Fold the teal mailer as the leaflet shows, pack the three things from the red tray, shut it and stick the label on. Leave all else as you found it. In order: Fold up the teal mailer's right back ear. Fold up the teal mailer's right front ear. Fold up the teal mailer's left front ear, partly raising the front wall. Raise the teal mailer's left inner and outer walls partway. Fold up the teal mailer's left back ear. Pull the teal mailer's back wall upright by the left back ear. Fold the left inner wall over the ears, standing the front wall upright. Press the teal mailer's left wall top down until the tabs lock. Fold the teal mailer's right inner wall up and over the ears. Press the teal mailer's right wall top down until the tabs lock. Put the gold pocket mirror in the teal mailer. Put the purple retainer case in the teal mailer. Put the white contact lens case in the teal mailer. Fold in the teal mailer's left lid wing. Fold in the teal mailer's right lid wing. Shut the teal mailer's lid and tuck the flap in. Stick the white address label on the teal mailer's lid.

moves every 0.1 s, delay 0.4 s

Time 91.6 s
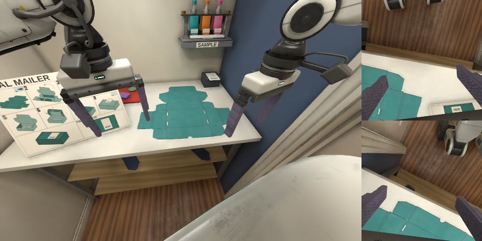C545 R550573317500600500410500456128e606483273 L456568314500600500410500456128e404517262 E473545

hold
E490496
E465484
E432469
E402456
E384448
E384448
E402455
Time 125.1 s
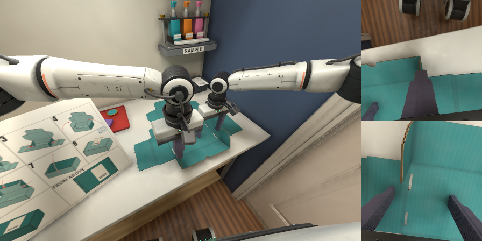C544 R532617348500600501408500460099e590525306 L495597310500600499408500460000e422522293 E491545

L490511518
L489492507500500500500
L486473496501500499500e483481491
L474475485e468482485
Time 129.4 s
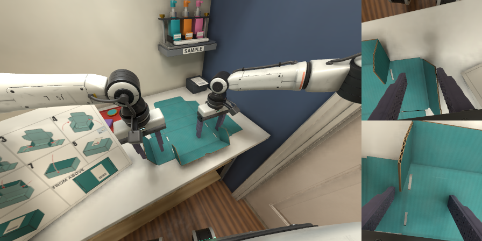C544 R532617348500600501408500460099e590525306 L469602309506600503409507459056e393527280 E491545

L513498507e511496509
L512491506e509496507
L514488507e510495507
L515488508e513493508
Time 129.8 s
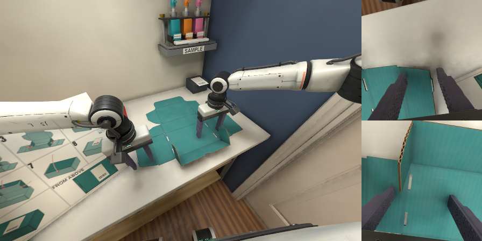C544 R532617348500600501408500460099e590525306 L464613307508600504409509460056e391532279 E491545

L515491508498500504500
L513495507496500507500
L509498505497500505500
hold
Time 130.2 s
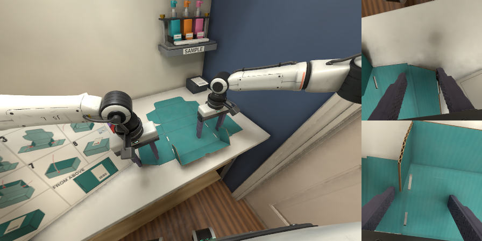C544 R532617348500600501408500460099e590526306 L469610309507600504409508460056e395530282 E491545

hold
L500501501500500500460
L500501502500500500460
L500501502500500500460
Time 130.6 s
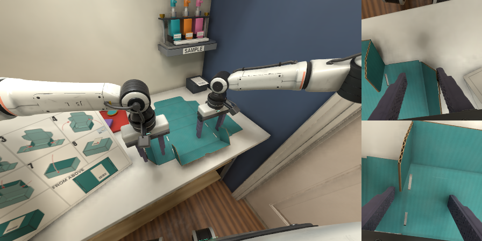C544 R532617348500600501408500460099e590525306 L473607311500600500409500459056e404527287 E491545

hold
hold
L501502501500500500460
hold
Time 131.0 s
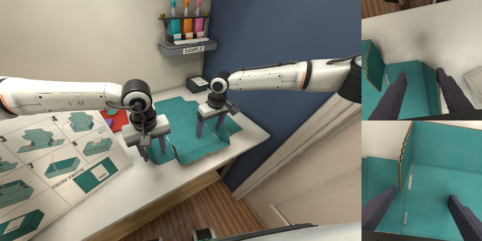C544 R532617348500600501408500460099e590525306 L473607311500600500409500459056e404527287 E491545

hold
L502499502
L503494502
L504487502
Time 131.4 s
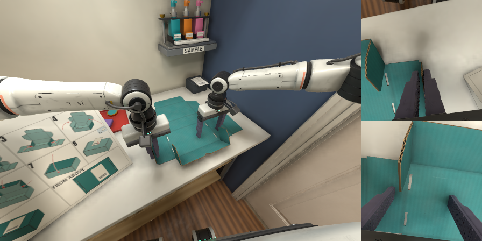C544 R533617348500600501408500460099e590525306 L473607311499600500409499459002e404527287 E491545

L507480504
L511476505
L517474508
L521476510
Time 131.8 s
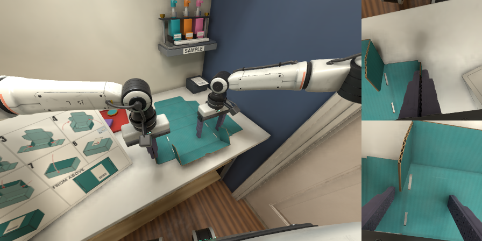C544 R532617348500600501408500460099e590525306 L473605311499600500409499459002e404526287 E491545

L526480512
L527485513
L518492509
L507496504
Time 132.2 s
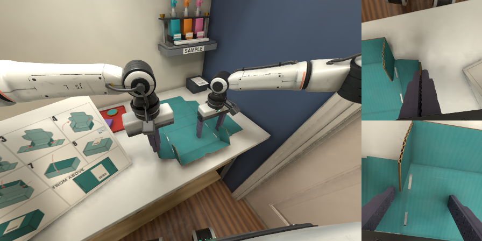C544 R532617348500600501408500460099e590525306 L479594314499600500409499459002e410521288 E491545

hold
L501498501
L500501501500500500500
hold
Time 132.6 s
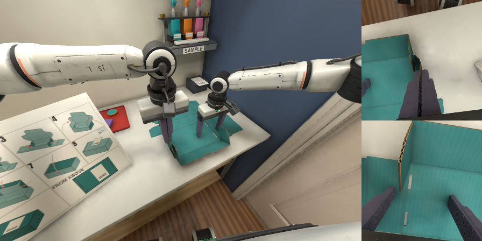C544 R532617348500600501408500460099e590525306 L487590317499600500409499459002e418520291 E491545

hold
hold
L500501501
hold
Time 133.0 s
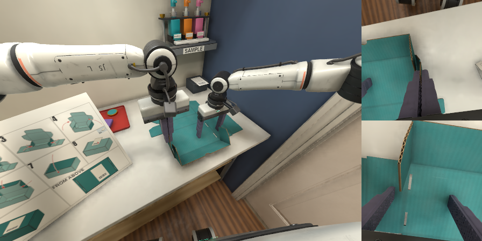C544 R532617348500600501408500460099e590525306 L487590317499600500409499459002e418520291 E491545

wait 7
L501500501500500500512
L501498502
L502497502500500499500
hold
hold
hold
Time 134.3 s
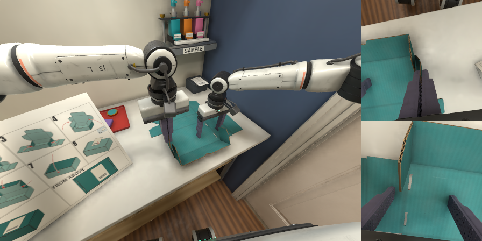C544 R532617348500600501408500460099e590525306 L487590317499600500409499459002e418520291 E491545

hold
hold
hold
hold
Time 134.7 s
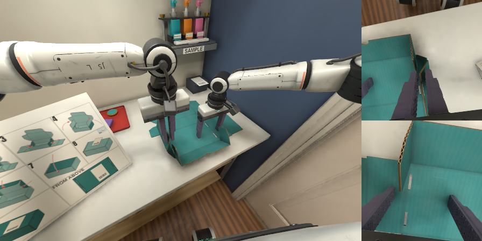C544 R532617348500600501408500460099e590525306 L488589317500600500409500459014e418519291 E491545

L495501508
L486502522
L480503533
L478504536
L478504536
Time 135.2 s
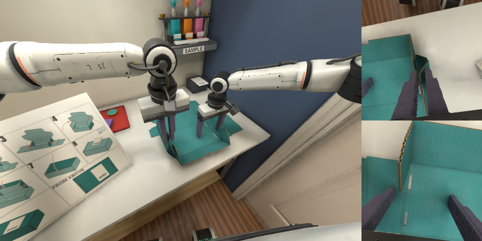C544 R532617348500600501408500460099e590525306 L487589318500600500409500459014e417520291 E491545

L478503536
L478503536
L478503536
L477509528501500500486
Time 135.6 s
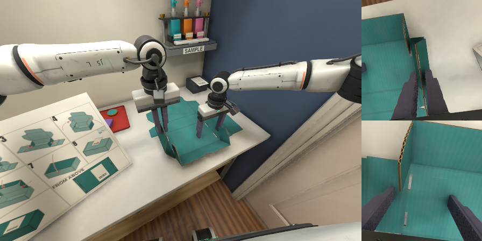C544 R532617348500600501408500460099e590525306 L479589331500600500409500459014e416523291 E491545

L474520512
L474530500
L478536494
L484538491
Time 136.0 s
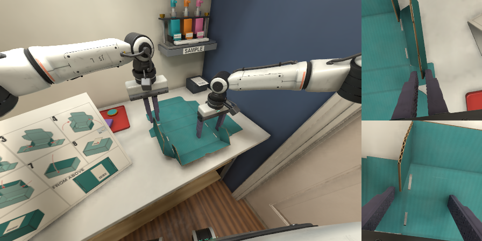C544 R532617348500600501408500460099e590525306 L469590346500600499409500459014e417525292 E491545

L490539489
L496536492
L502527498e501510501
L507516503e509505504
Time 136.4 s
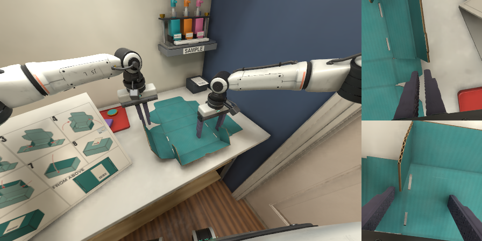C544 R532617348500600501408500460099e590525306 L458604346500600501409500459000e408532289 E491545

L510507505e512501506
L510502505e510502505
L509501505e508502504
L507499504501500498500e502499501
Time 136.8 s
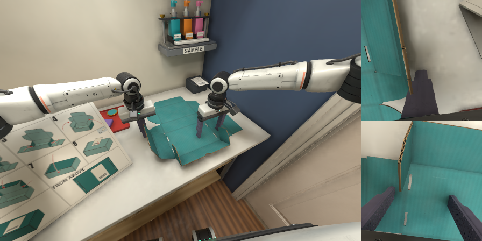C544 R532618348500600501408500460099e590526306 L457618343500600500409500459000e407538289 E491545

L507495505502500495500
L508489504503501492500
L510484504505501490500
L513483505505500489500
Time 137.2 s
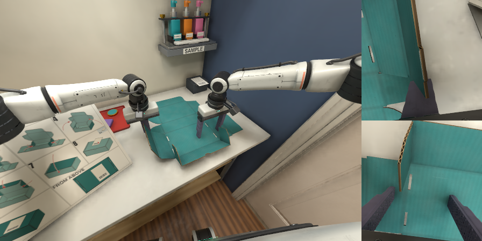C544 R533617348500600501408500460099e590526306 L459618344499600500409499459000e410537290 E491545

L516483507504500490500
L521486509503501492500
L527491511502501494500
L533498513502500495500
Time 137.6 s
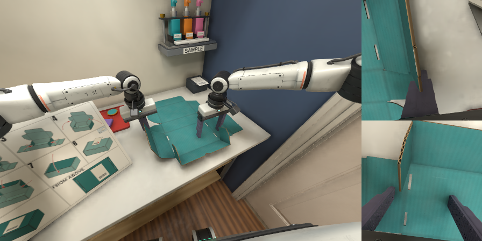C544 R533617348500600501408500460099e590525306 L460613345509600505409510459000e403536287 E491545

L532502515
L530505515501500497500
L526511513
L520516510501500498500
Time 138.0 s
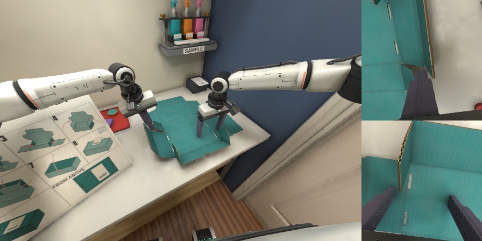C544 R532617348500600501408500461099e590525306 L469607348518598508410520460000e407535289 E491545

L514518507502500498500
L509518505501500498500
L504515504
L502510502
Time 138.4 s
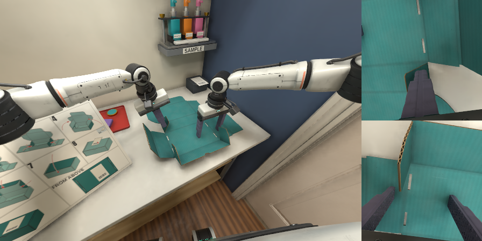C544 R532617348500600501408500461099e590525306 L481610354521597509411523461000e417539293 E491545

L500506502
hold
hold
L495500514500500504500
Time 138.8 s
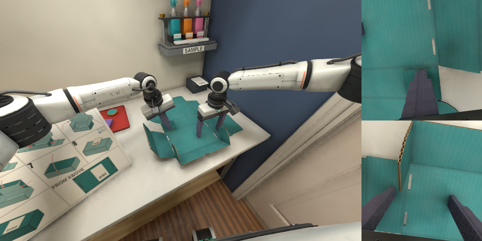C544 R532617348500600501408500461099e590525306 L484616355524597510412526461000e418542293 E491545

L490494526501500508500
L487490532501500510500
L488486529501500510500
L486483525501499510500
L483482520502499510500
